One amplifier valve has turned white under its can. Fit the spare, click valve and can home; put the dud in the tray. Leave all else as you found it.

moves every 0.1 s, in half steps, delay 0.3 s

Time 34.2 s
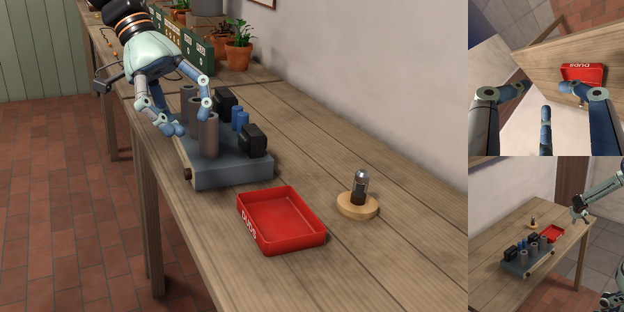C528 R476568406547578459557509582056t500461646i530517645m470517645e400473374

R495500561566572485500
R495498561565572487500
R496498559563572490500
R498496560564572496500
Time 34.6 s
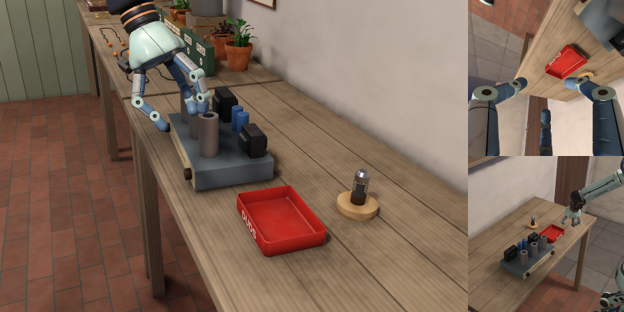C528 R475569419542588476588468536069t500457646i537521646m463521646e400473374

R496494562564574500500
R496494562564574503500
R496494562565574506500
R498492560563572509500
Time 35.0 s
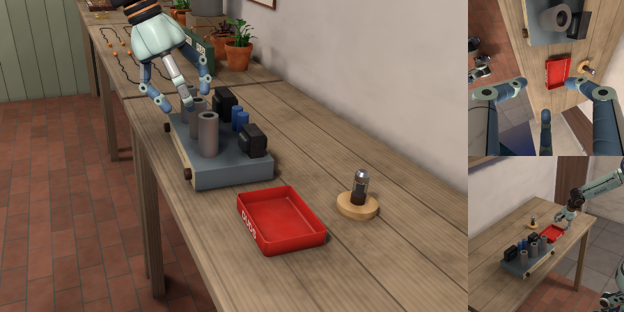C528 R474568433540592497586461468069t500457646i537521646m463521646e400473374

R498494560562570513500
R499500554557564515500
R498508544545552514500
R498520529531534510500
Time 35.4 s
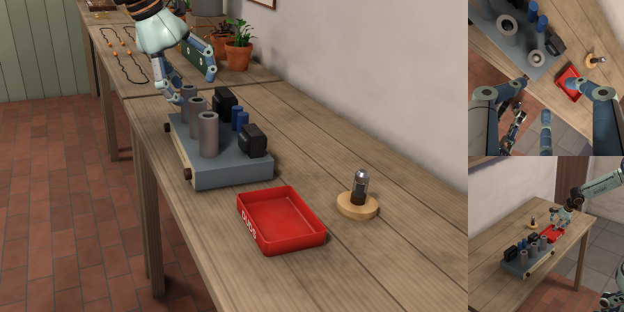C528 R473567447539590518554493416069t500457646i537521646m463521646e400473374

R499528516517518506500
R500520504
R500506500502502501500
hold
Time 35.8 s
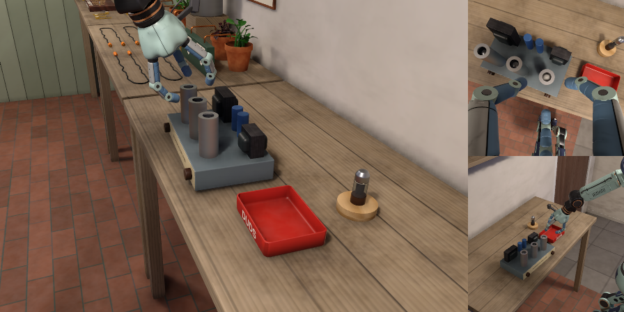C528 R473569456539587530522523405069t500457646i537521646m463521646e401474376

hold
R507516504
R517534511t500501500i499499500m501500500
R528554515t500505499i494496499m506497499
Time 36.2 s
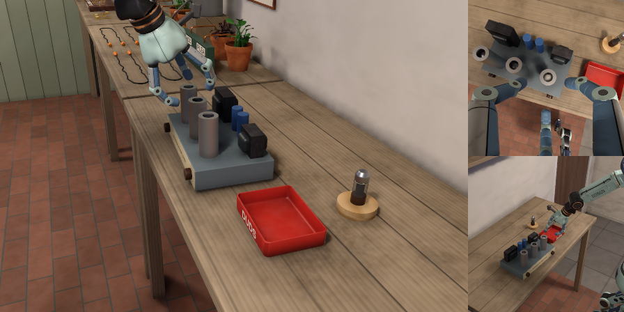C528 R473571456539587531520525405069t500457646i537521646m463521646e402474377

R534566517t500505500i496498500m504498500
R527568513501502498500t500504501i496498501m503498501
R516562508t500504499i494497499m506497499
R507548504t500520494i475486491m525486491
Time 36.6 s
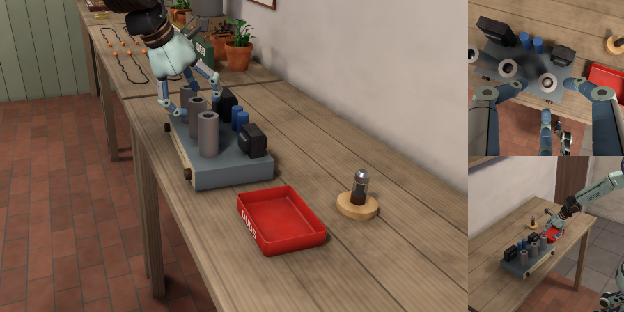C528 R477580458539587531520525405063t500460646i534519646m466520646e406476381

R502532501t500508498i492495498m508495498
R500516500t500495502i506503502m493503502
Rt500503500i495497500m501499502
Rt500521492i474485487m523487489
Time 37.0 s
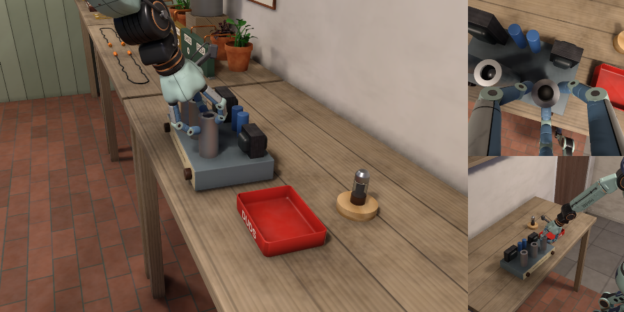C528 R481591460540586531519525405041t500470645i524514644m477513643e414481389

Rt500535482i459476471m540477471
R498498499t500537478i457475464m542476464
R500498500500500500500t500536479i458475465m542476465
hold
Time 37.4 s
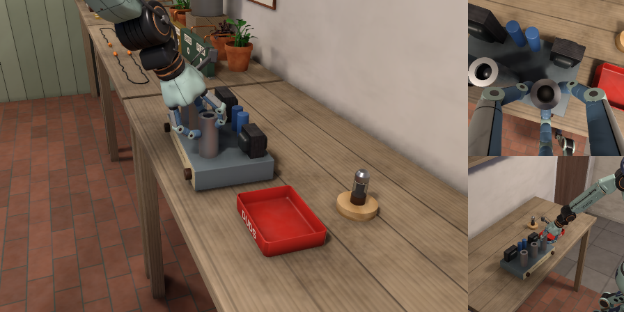C528 R481593460539587531519525405040t500470645i524514645m476513645e414481390

R500496500
Ri459473465
hold
hold
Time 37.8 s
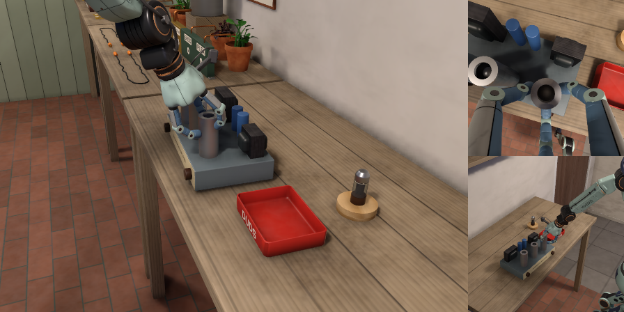C528 R481593460539587530519524405038t500472644i523515645m478513645e415482390

hold
R503494499
R503492499
hold
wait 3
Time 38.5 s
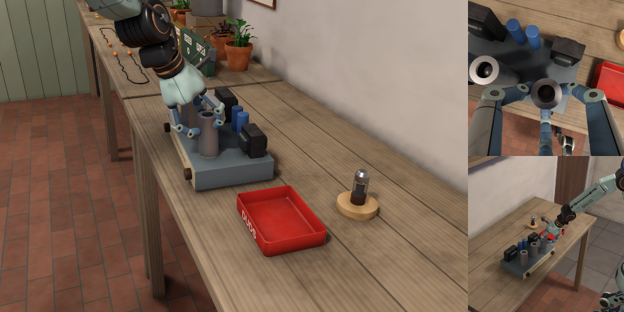C528 R480593460539587530519524405037t500472644i522516645m478511644e414481390

R506492502498500503500
R508486503493500507500
R505482503489500514500
R505476503488500516500
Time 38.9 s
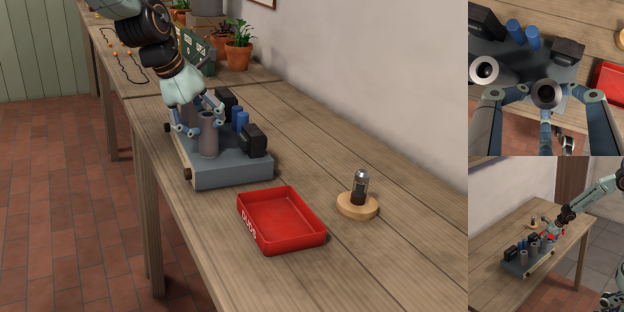C528 R480592460538588530519524405037t500472644i522517645m478511644e414481390

R503460502491500514500i463468466m536483471
R502438501495500508500
R500418500i466466466
R498414499
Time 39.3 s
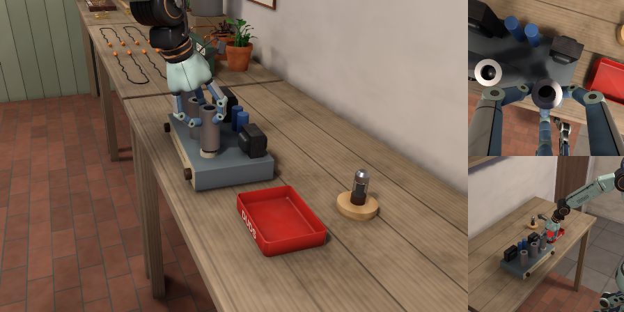C528 R481588460528593522517517403034t500472644i518520644m482508643e415482391

R498430499
R500452500t500535479i467465466m535485472
R502476501
R500494500i467464465
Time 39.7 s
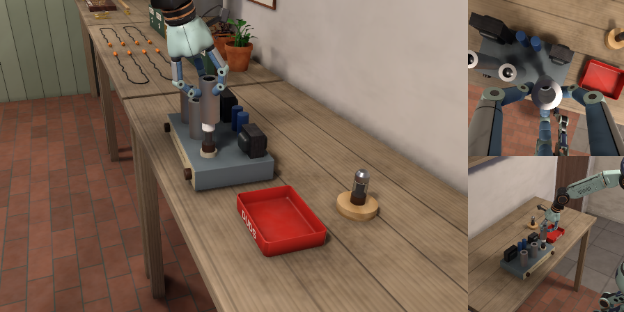C528 R481571460526594520516517403033t500472644i518519644m482508643e412479387

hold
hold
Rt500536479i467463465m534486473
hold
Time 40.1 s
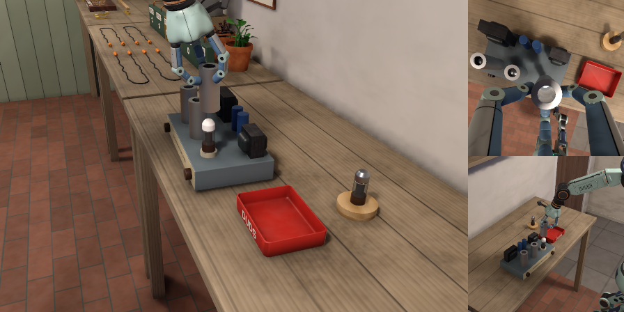C528 R481567460526594520516516403033t500472644i519519644m483508643e410478385

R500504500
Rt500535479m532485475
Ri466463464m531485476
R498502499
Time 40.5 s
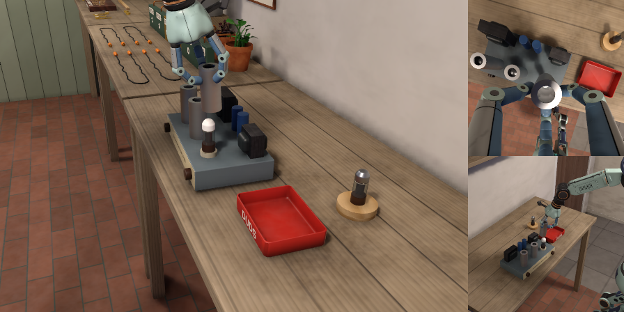C528 R481567460526594520516517403033t500471644i520518645m485509642e410478385

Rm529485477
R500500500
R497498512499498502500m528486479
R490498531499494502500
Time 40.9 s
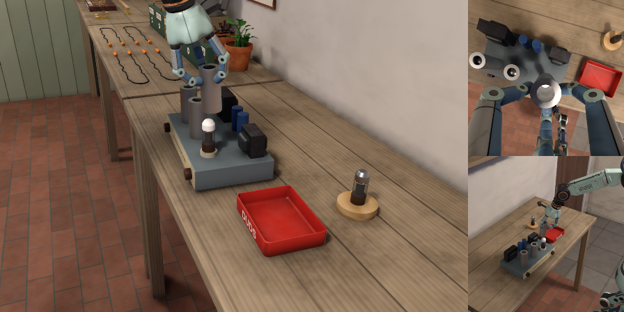C528 R481567460526594520516517403033t500470645i523516645m486509642e410478385

R481496557500490500500
R474492578498486499500m527486479
R469492594497482501500
R466492602499480502500i464465463m526486480
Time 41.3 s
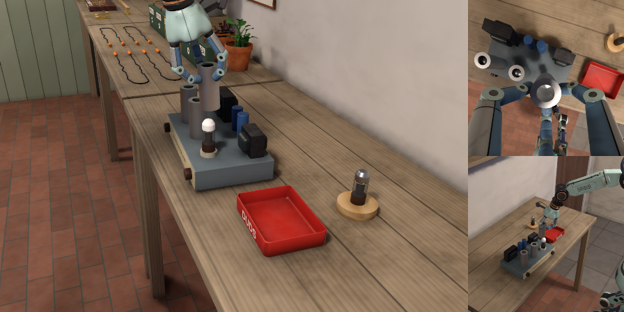C528 R479567465525595521519516403033t500470645i523516645m487509642e411479387

R465492603499480502500
R466492602499480502500
R466492602499480502500i464464463m525486481
R466492602499480502500
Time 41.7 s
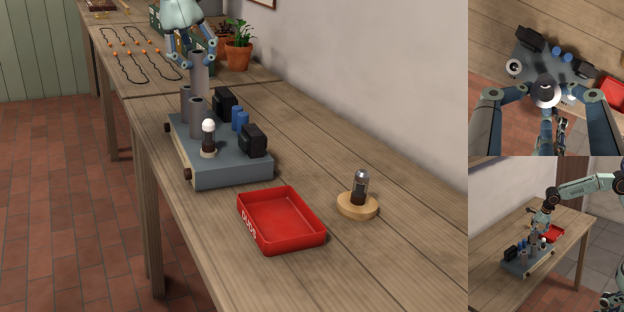C528 R472565485521595522532514406033t500470645i523515645m486509642e414484398

R466492602499480502500
R467492600499482502500t500537478m524486482
R469500598500482500500
R473510592500482500500i465464463m523486483
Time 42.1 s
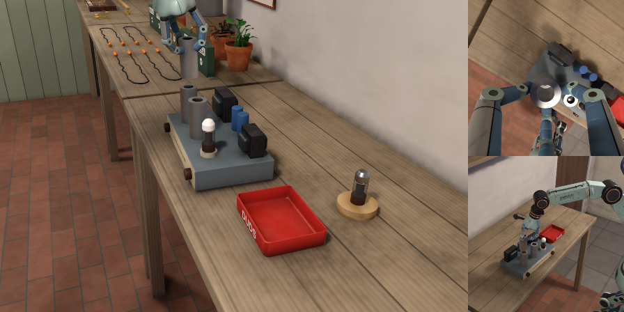C528 R464563507517596523545513412033t500470645i523515645m486509642e416494413

R475530581500484500500
R480560565500488500500
R487586546500492500500m522486484
R496600526
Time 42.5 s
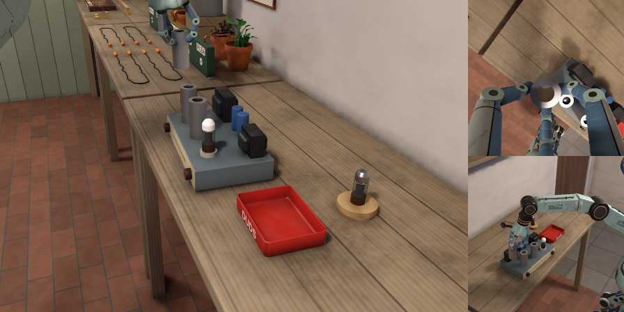C528 R458565528513596523557512419033t500470645i523515645m486508642e416513431

R499602509
R500606500
R501596498m521486485
R503578499
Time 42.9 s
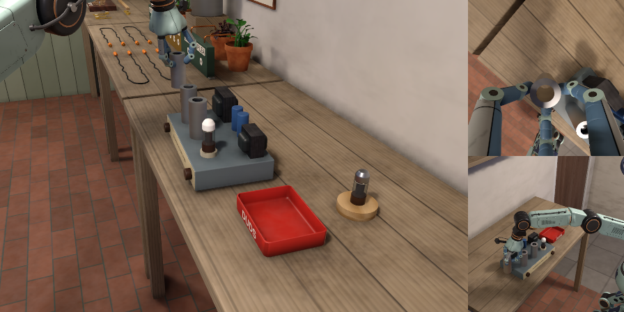C528 R455584536511597523561512421033t500470645i523515645m486508642e416529441

R502556501
R500538500
R500522500i464465463m520486486
R500510500
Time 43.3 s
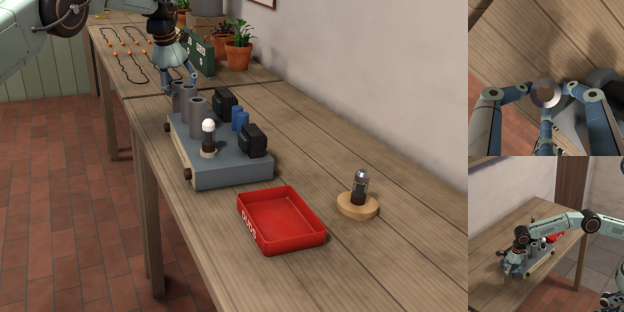C528 R455603536512596524561512421033t500470645i522515645m486508642e417529440

hold
hold
Rt500524489i471475478m512491493
R500500500t500504499i495495498m502498499
Rt500498500i501500500m499501500
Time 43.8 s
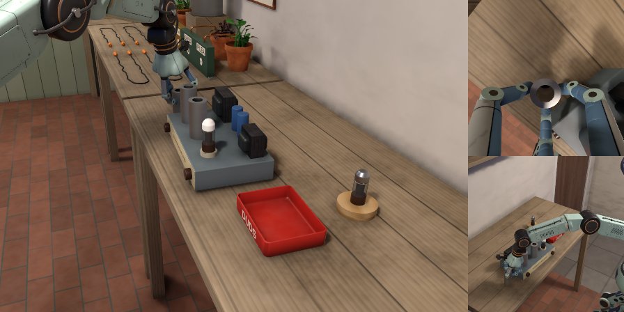C528 R455607536512596524560512421033t500470645i522515645m486508642e417531441

Rt500497500i504501500m498503500
Rt500495500i507502500m491506501
Rt500493501i508502501m485509503
Rt500495501
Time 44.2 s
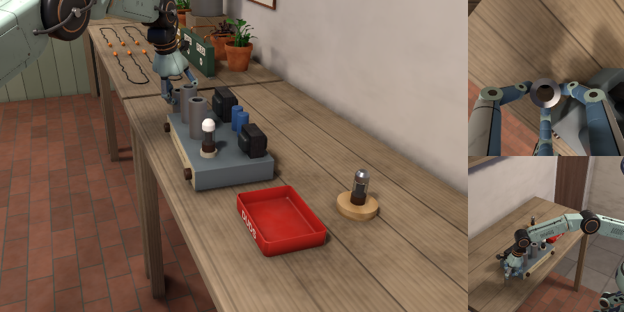C528 R455607536512596524560512421036t500468645i523517645m484508643e417531441

Rt500500501m491505502
hold
Rm498501501
hold
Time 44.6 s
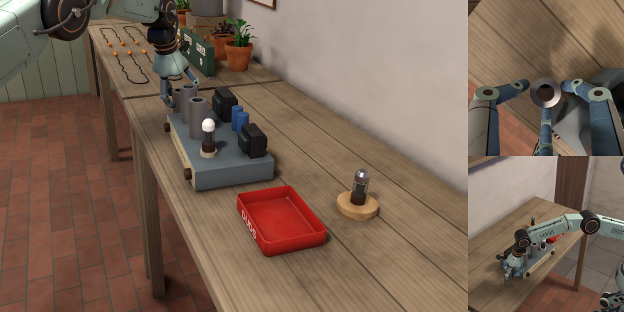C528 R455607536512596524560512421055t500461646i531519646m472516645e417531441

hold
R500478500
R500454500
R499426497
R501408491
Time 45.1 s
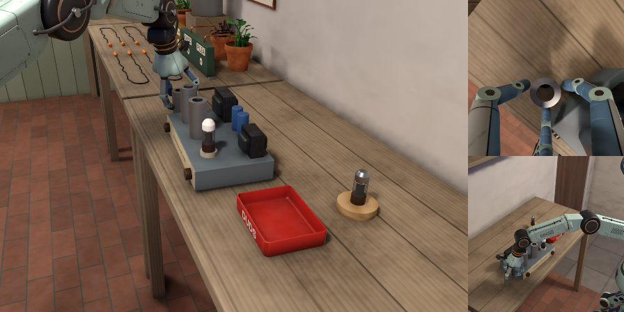C528 R455607536512596524560512421058t500463646i532519646m468519647e417531441

R510412469503506499500
R520424442505512496500i499499500m501499500
R527448416506516494500i500499500m500499500
R531470399508518495500m501499500
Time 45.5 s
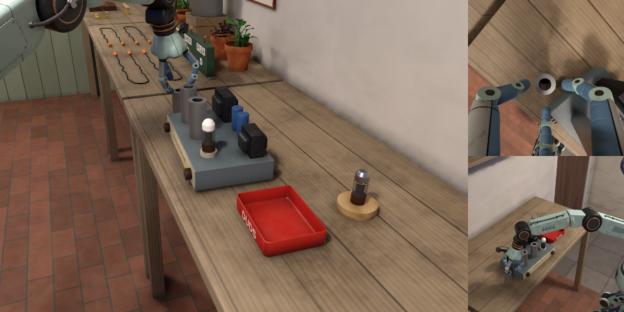C528 R455593535512596524561512421058t500463646i532519646m468519647e417526439

R534482394508518495500m500501500
R534484394508520495500m501500500
R534484394506520494500t500504500i494497499m506496499
R534484394506520494500t500499500i499500500m500499500
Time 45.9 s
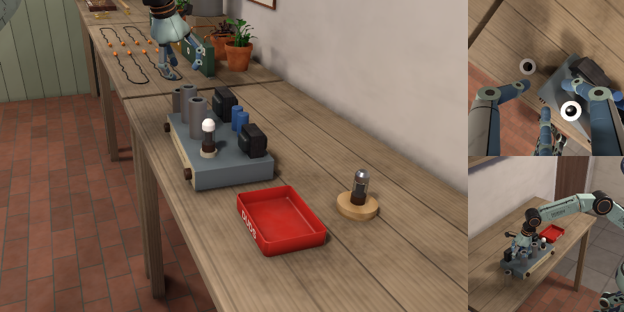C528 R461581519518595527552515416057t500463646i532518646m468518647e416503423

R534484394506520494500t500506499i492495498m508495498
R533486395508520495500t500500501i502501501m498502501
R533484395509520494500t500500501m497502501
R532484397506520494500
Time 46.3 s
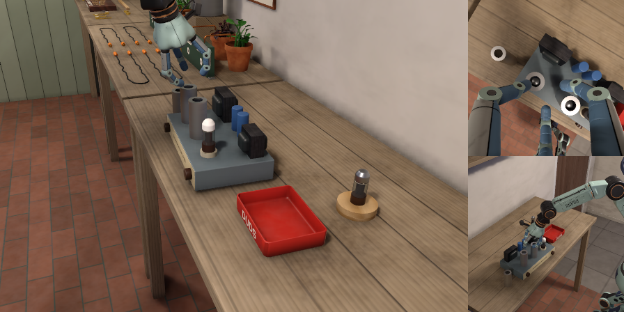C528 R469577496526592530540518410052t500465646i529517646m471516646e414488405

R530490408506518494500t500499500m498501500
R526500422505514496500
R517514447502510497500
R509522470501506498500
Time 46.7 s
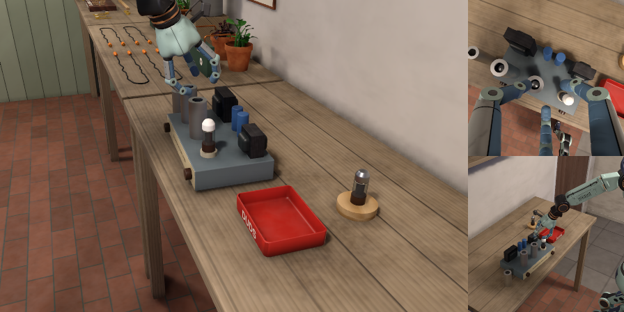C528 R476573473535588532527523406053t500465647i530517647m470517647e410479389

R505516489
hold
hold
hold
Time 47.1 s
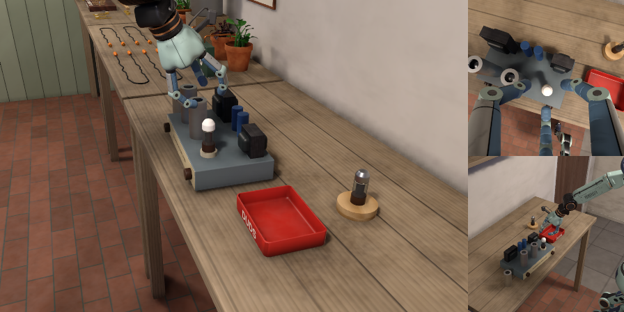C528 R480575461539586532520526405055t500465647i531518647m469518647e408477383

hold
R502516501
R502534501t500501500i499499500m501499500
R500552500t500507498i491495497m509495497
R500564500t500505500i495497500m504498500
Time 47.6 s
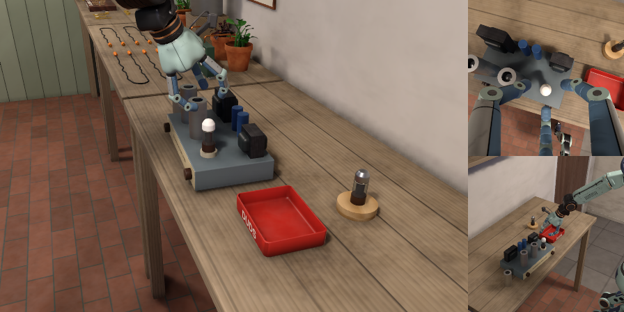C528 R481576460539587531520525405055t500465647i531518647m469518647e408477383

R500564500t500504500i496498500m503498500
R500554500t500503499i495497499m504497499
R498540499t500519493i477487489m523487489
R500528500t500506499i493496498m507496498
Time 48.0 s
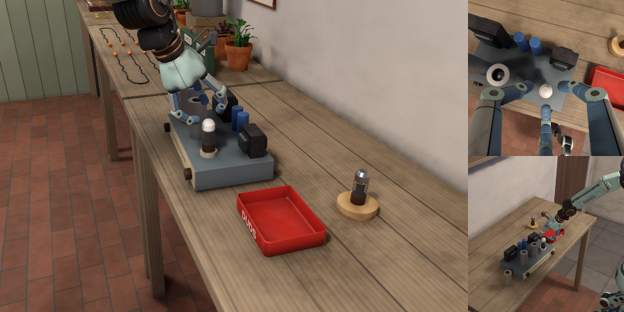C528 R481586460539587531520525405043t500469646i525514646m475515645e412480387

R500516500t500513495i484491492m515492493
Rt500494503i508505504m489507506
Rt500493503i509505504m487508506
Rt500501500i498498500m499501502
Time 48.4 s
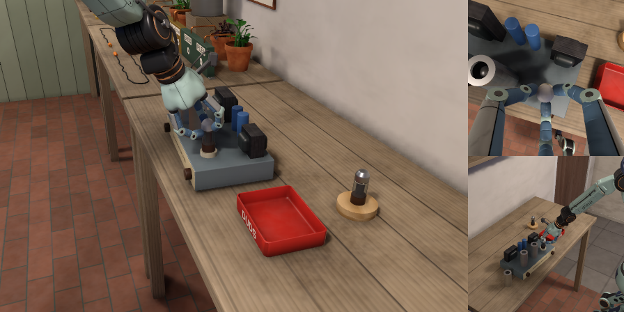C528 R481595460539586531520525405025t500477644i518510644m485509642e415482391

Rt500520491i475485486m524486487
Rt500534481i460477469m541476469
Rt500501500i497498499m501499500
Rt500516493i480487488m519489489
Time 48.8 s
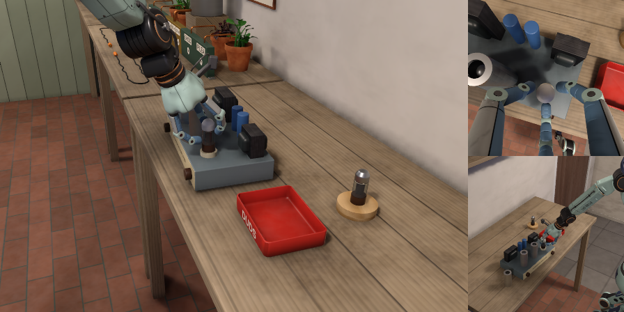C528 R481597460539587531520525405038t500473647i523513647m477514647e416483391

Rt500529483i465479471m533481473
Rt500535476i460476460m539478463
Ri460476461
hold
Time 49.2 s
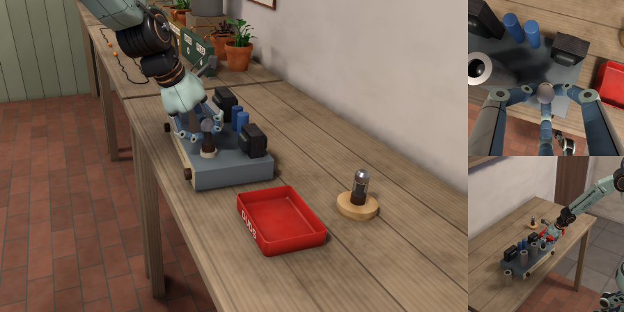C528 R481596460539587531520525405024t500478645i517510645m484509644e416483391

Rt500533478i461474461
hold
R503496502
R503486502
R505474503
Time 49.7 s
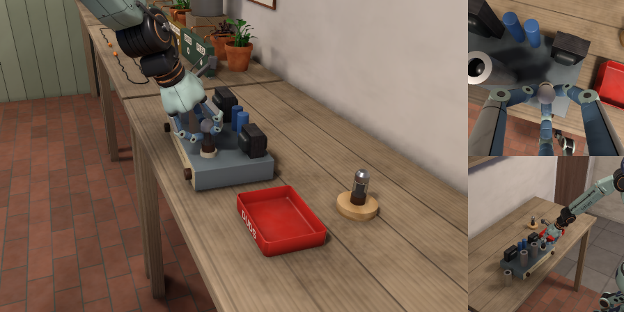C528 R480597460539587531520525405022t500480644i516511645m485510644e416483391

R507460504
R505450503i462473461m538478465
R506444494501502498500m533480469
R513434482501504498500
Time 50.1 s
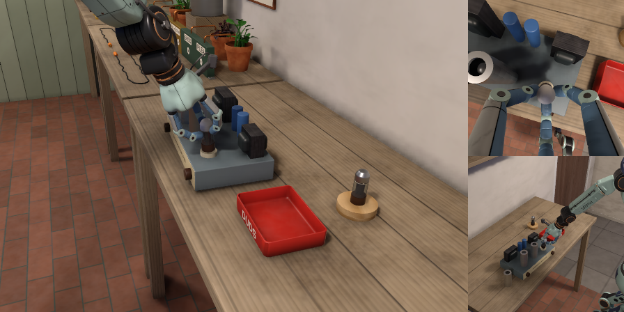C528 R480595460538588530519524405022t500480644i516511645m485509643e415482391

R530454460500508500500t500533477i464471461
R548480438499512502500
R559504426498514503500
R562516421498514503500i465470461m533481470
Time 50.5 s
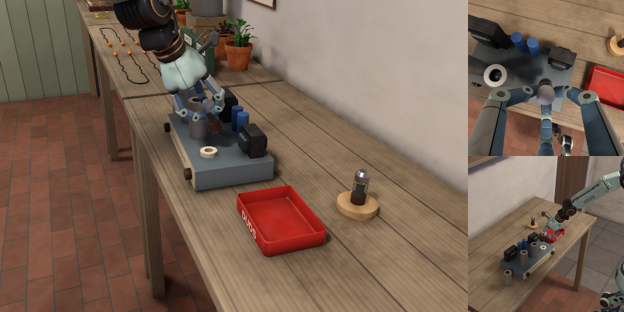C528 R482583459540587531518525405019t500480644i514512644m488508642e411478385

R563522419499514502500
R565522416497516501500
R565522416497516501500
R563524419499514502500t500534476i465469460m533482471
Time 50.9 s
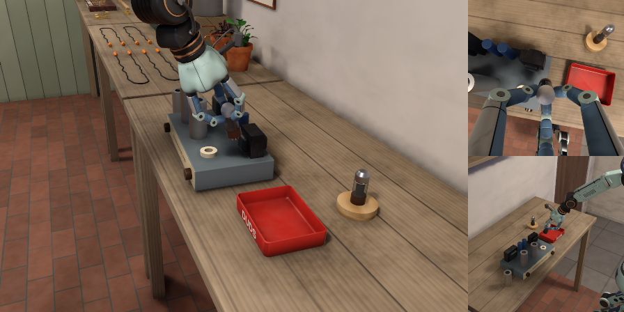C528 R494582444540588526509525404019t500480644i514512644m488508642e412478382

R557530425499514502500
R551536435497512501500
R534538458497508501500i464469459m532482472
R516534479
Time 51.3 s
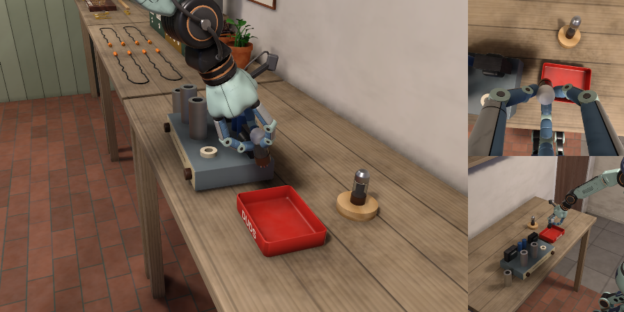C528 R508587426542588521498524403019t500480644i515512644m488508642e419480380

R504520493
Ri465468459m532483473
hold
hold
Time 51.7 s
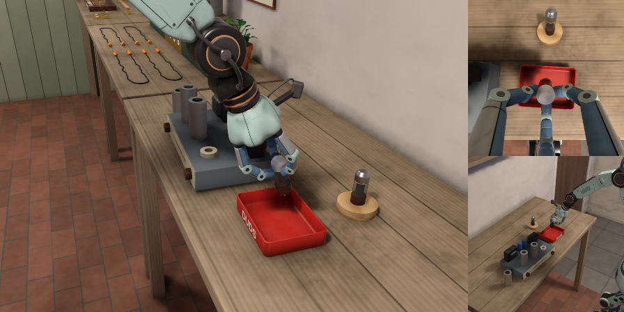C528 R515595416542589518492523403019t500479644i515512644m488508642e426484380

R503504502497502505500i464468458m531483474
R505510503495502511500
R510518504492500516500m530484475
R513526506491500518500
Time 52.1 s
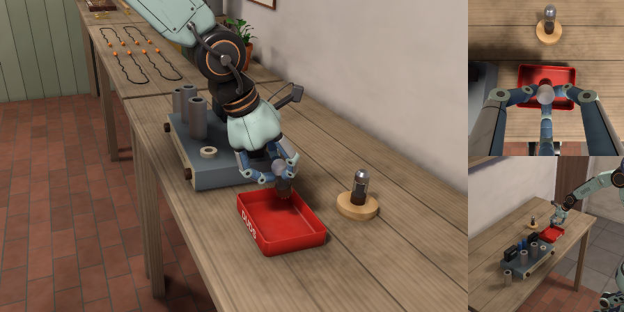C528 R515596416542589517492523403019t500479644i515511644m489507642e426484380

R511542505493500515500
R505554503496500510500
R502546501i465468458m529484476
R500532500
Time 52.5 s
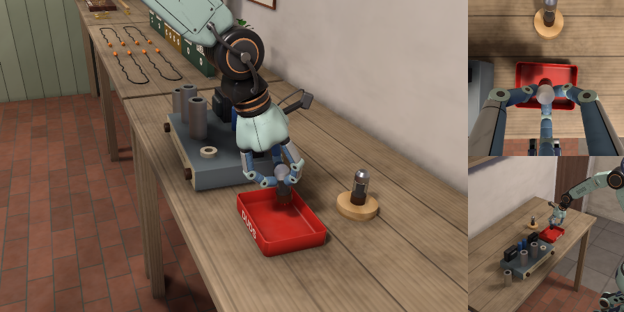C528 R517599417532594512489517402019t500479644i515511644m489507642e432488382

R500520500
R500516500i465467458m529485477
hold
Ri465468459m528485479
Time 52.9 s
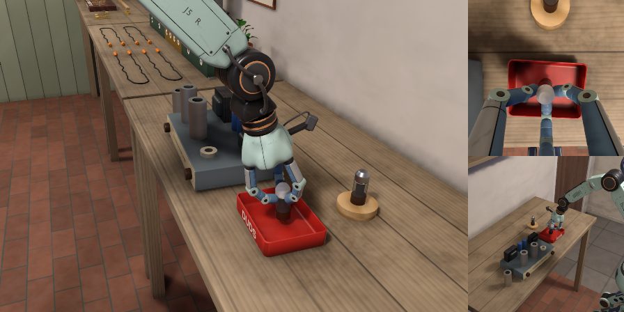C528 R518609417528595511488515402019t500479644i515511644m489507642e438493385

hold
hold
R500504500t500528484i467475469m520488486
R500500500t500510496i488490493m507496496
